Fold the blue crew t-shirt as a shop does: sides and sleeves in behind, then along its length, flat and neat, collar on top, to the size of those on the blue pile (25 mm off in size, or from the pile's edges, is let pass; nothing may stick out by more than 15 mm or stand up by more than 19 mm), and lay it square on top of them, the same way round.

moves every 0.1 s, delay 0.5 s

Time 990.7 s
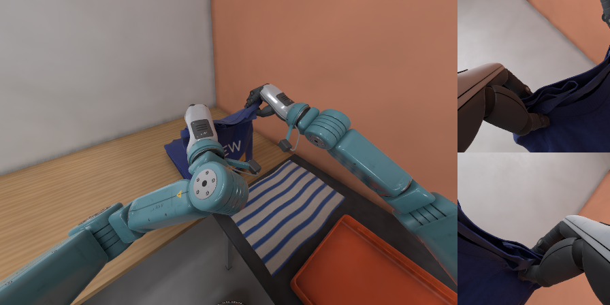C542 R515554362447557563464418544003t516533626i521550626m507552626e603577285 L478554336469556577521583448003t516467625i521450626m506449626e435584281 E492542

R493503510497499498500 L493503509497500499500
R493503510497500498500 L493503509497500499500
R493503509498500498500 L493503510497499498500
R494503509498500498500 L494503510
R494503510498500498500 L494503509498500499500
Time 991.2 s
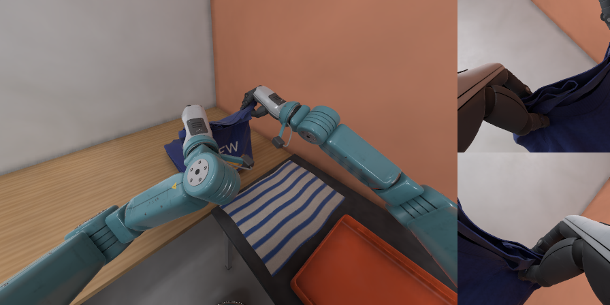C542 R512556366450562561460421547003t516533626i521550626m507552626e600575289 L475556340471562573523579443003t516467625i521450626m506449626e433585281 E492542

R493502510498499498500 L493503509497500499500
R493503509497499498500 L493503510497500499500
R494503509497500498500 L493503510497500499500
R493504509498500498500 L493504508497500499500
R494504509498500498500 L493504508497500499500
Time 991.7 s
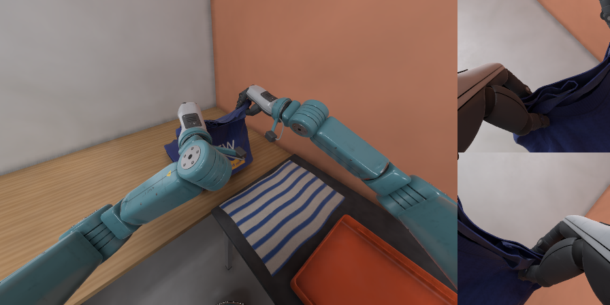C542 R508558371451566557457425550003t516533626i521550626m507552626e596573293 L471559345471566570525575439003t516467625i521450626m506449626e431585281 E492542

R494505508498500498500 L494505508498500499500
R494505508498500498500 L494505508498499499500
R494505508498500498500 L495505508498499499500
R494505508 L495505508497500499500
R495506507498500499500 L495505508497500498500
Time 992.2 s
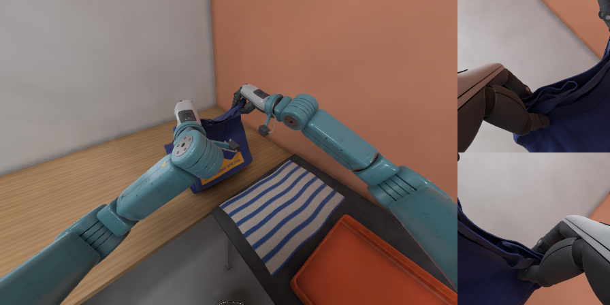C542 R505561376453570554454429553003t516533626i521550626m507552626e592570297 L468561350473570566527571435003t516467625i521450626m506449626e430584281 E492542

R495505507498500498500 L494505508e495498501
R494504507498499498500 L495505507498500499500
R494504508498499498500 L494505507
R496504508 L494505507498500499500
R496504507498500499500 L495505507498500499500
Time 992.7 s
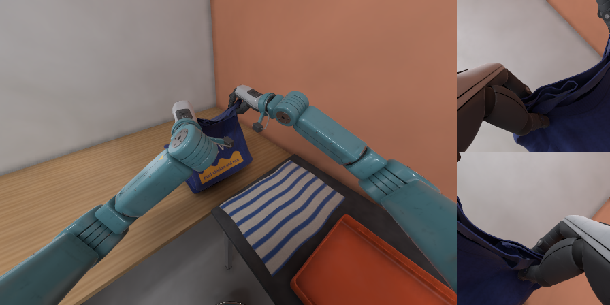C542 R501564381455573552452432555003t516533626i521550626m507552626e587569300 L465563354473574562529568432003t516467625i521450626m506449626e429584280 E492542

R495505506498500498500 L496504507498500499500
R495505506 L495504506498500499500
R495504506499500499500 L495504506498500499500
R496504506498500499500 L496504506498500499500
R496504506498500498500 L496503506498500499500
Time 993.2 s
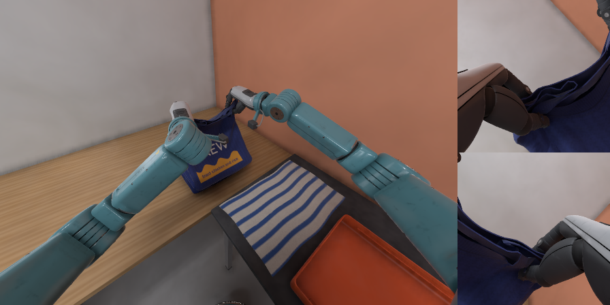C542 R499566384457576549450435557003t516533626i521550626m507552626e584567302 L462566358475576560530565430003t516467625i521450626m506449626e427584280 E492542

R496504506 L496503506498500500500
R496503506499500499500 L496503505498500500500
R497503505498500499500 L496504505
R496503505 L496504505499500499500
R496503504499500499500 L497503505498500499500
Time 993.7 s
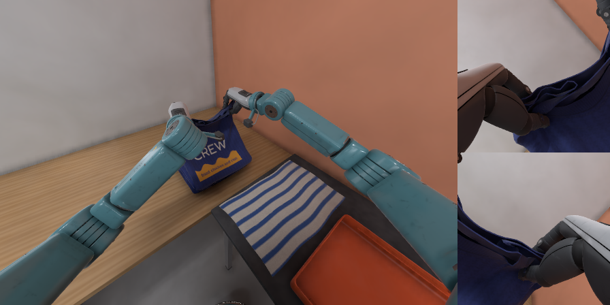C542 R496569388459579546448438559003t516533626i521550626m507552626e580565304 L460569361476579557531562428003t516467625i521450626m506449626e427584281 E492542

R497503504499500499500 L497503504
R497502504499500499500 L497502504499500499500
R497502504499500499500e496493503 L497503504
R497502504499500499500 L497502504499500500500
L498502502499500500500
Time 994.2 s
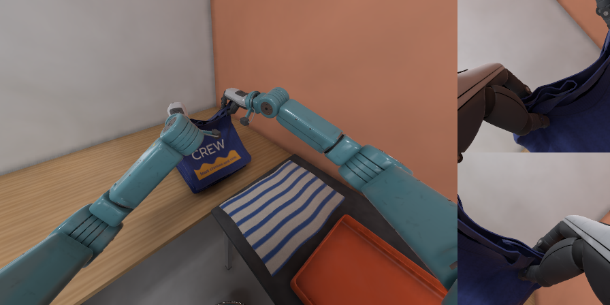C542 R494571390460580544447441560003t516533626i521550626m507552626e576564306 L458571364477581555532559426003t516467625i521450626m506449626e426583281 E492542

hold
hold
hold
hold
hold
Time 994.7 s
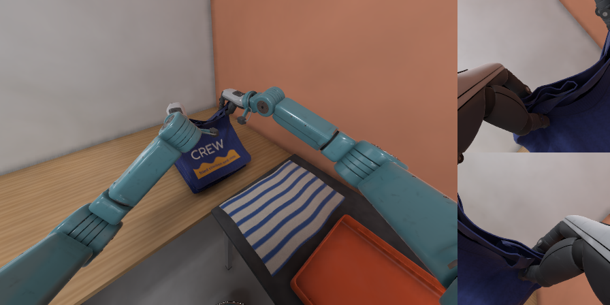C542 R493572392462582543446443561003t516533626i521550626m507552626e574561307 L456572366477582553532558425003t516467625i521450626m506449626e426583281 E492542

L500499499
hold
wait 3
R500500500
hold
hold
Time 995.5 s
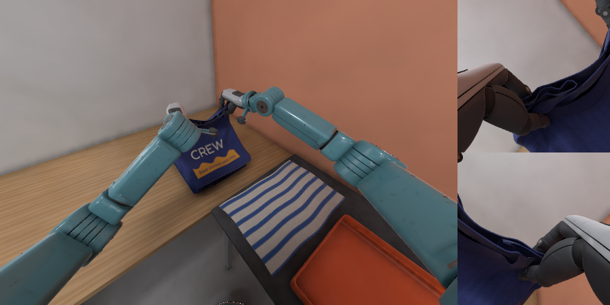C542 R493572393462582543446442561003t516533626i521550626m507552626e574562307 L456572366477582553533557425003t516467625i521450626m506449626e426583281 E492542

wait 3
R499501501 L499502501499500500500
R498503503499500499500 L498503503
R497505505498500498500 L497504505498500499500
R496505505 L496505505
R495505506498500498500 L496505506498500499500
R495506506498501498500 L495506507498500499500
R495506506498501498500 L495506507498501499500
R496506507 L495507506497501499500
R495505506499500499500 L496506506
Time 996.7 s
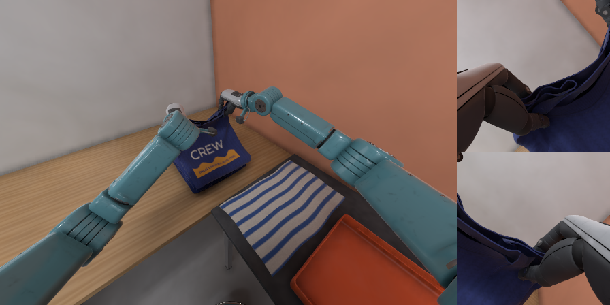C542 R492574394463583542445444562003t516533626i521550626m507552626e571561308 L455574368478583551533556424003t516467625i521450626m506449626e426583281 E492542

R496505506498500498500 L496505506498500499500
R496504505 L496504505
R497503504499501499500 L497503504499500499500
hold
hold
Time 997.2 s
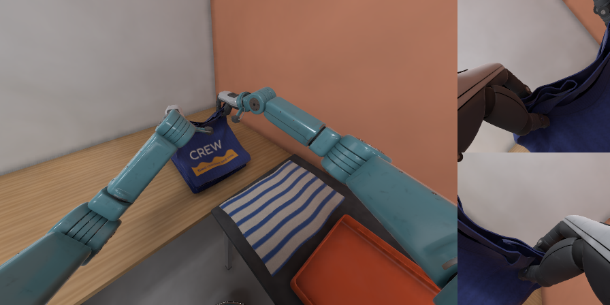C542 R489577398466585539444448564003t516533626i521550626m507552626e565559309 L453577371480586548533552421003t516467625i521450626m506449626e426582281 E492542

hold
hold
hold
hold
R501500500
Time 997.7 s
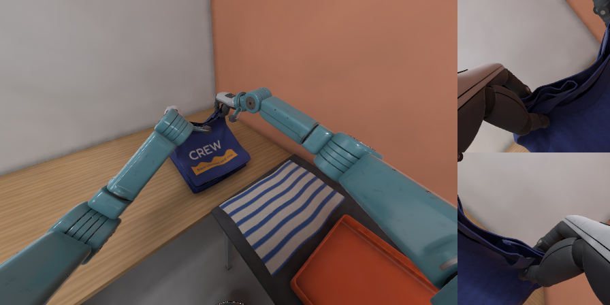C542 R488579399467587538444450566003t516533626i521550626m507552626e562558309 L452579373481586546534550421003t516467625i521450626m506449626e425582281 E492542

R502500499 L501500499 B501501501
R503500498 L503500498 B502501501
R504501497 L505500498499501500500 B503502502
R506500496 L507500497 B504503502
R508500495 L507500495e500499501 B506503503
R510500494500501500500 L508500495 B507503504
R511501493 L510500495500501500500 B508504504
R512500492499501500500 L512500493 B509505504
R513499491 L512500492500501500500 B510506505
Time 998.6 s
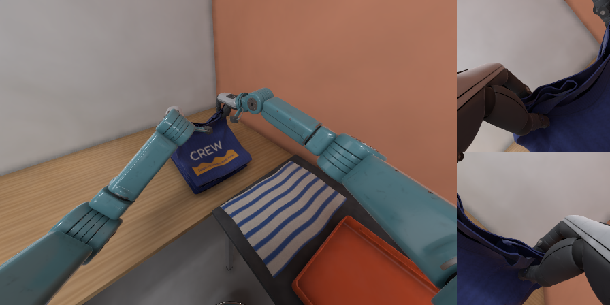C542 R490579398467587538444450566003t516533626i521550626m507552626e565559309 L454579372481587546533550420003t516467625i521450626m506449626e426582281 E492542

R515500490500501500500 L513500492500501500500 B510506506
R516501489 L515500491500501500500 B511506506
R517500488500501500500 L517499490500502500500 B512507506
R518500488499502500500 L517500490 B513507507
R518500488 L516500489499501500500 B513507507
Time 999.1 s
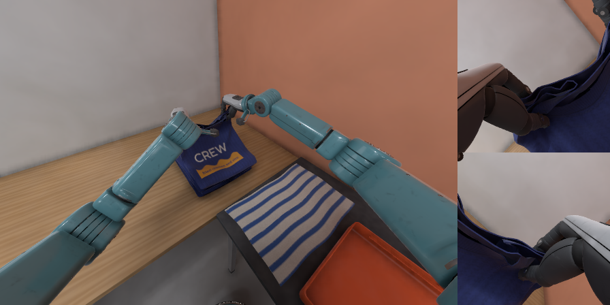C542 R496578394468587538445450567003t516533626i521550626m507552626e573561307 L459579368481587546532550420003t516467625i521450626m506449626e428583281 E492542

R519500487500501500500 L518500488499502500500 B513508507
R520500486500501499500 L518500488 B514508507
R519500486500502499500 L517500488500501500500 B515508508
R520500487 L518500489500502500500 B515508508
R520500486499501500500 L519500488 B514508508
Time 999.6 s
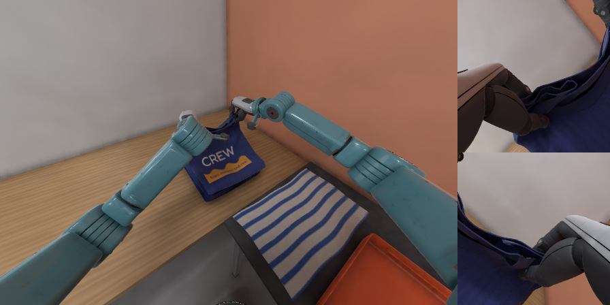C542 R505578388469587539447450568003t516533626i521550626m507552626e584564303 L468579363483587547530550419003t516467625i521450626m506449626e433584281 E492542

R519500485499501500500 L519500487500501500500e508500500 B514508508
R519500485500502500500 L518500487500502500500 B514508507
R519500486e521497486 L517500489 B514508507
R518500486500501500500e520495487 L517500488 B513508507
R517500486499501500500 L516499488500501500500 B513507507
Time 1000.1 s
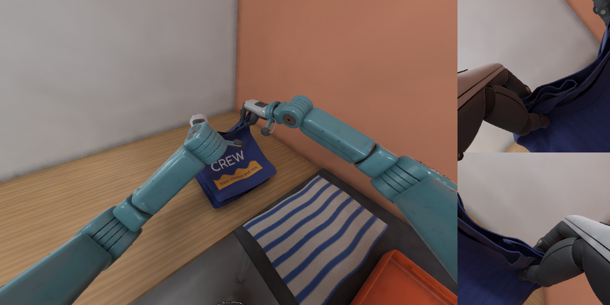C542 R516579380470587540448450569003t516533626i521550626m507551626e595565297 L477579357484587547528550418003t516467625i521450626m506449626e438586280 E492542

R516500487499501500500 L515500488500502500500 B513507507
R516500488500502500500 L515500490 B512507507
R515501488 L514500490499501500500 B511506506
R514499488500501500500 L513500490499502500500 B510505505
R513500490 L512500491 B509505505
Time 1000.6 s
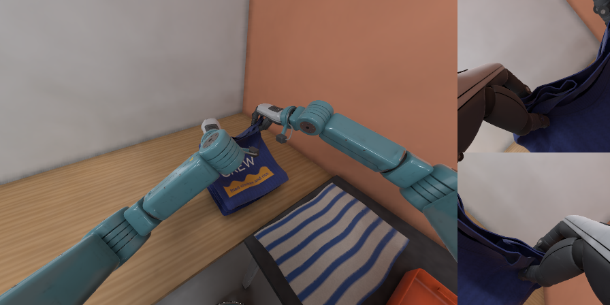C542 R526579373471587541450450571003t516533626i521550626m507551626e606564290 L487578350485587548526550417003t516467625i521450626m506449626e442586280 E492542

R511500491499501500500 L510500493500501500500 B509505505
R509499492 L508500493 B508504504
R508500493 L507500494 B506504503
R507500494 L507500495500501500500 B505503503
R505499495 L505499496 B504502502
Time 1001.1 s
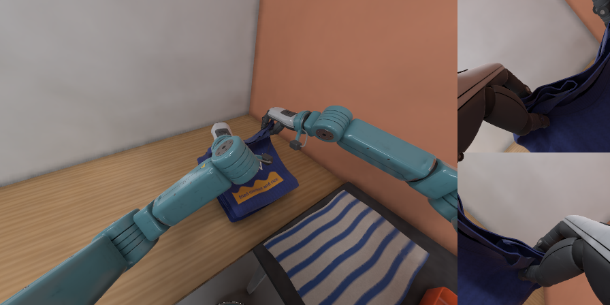C542 R533579366472587542452450572003t516533626i521550626m507551625e613563283 L494579345486587548523550416003t516467625i521450626m506449626e447587279 E492542

R503500497500501500500 L504500497 B503502501
R503501499
R501500499
hold
hold
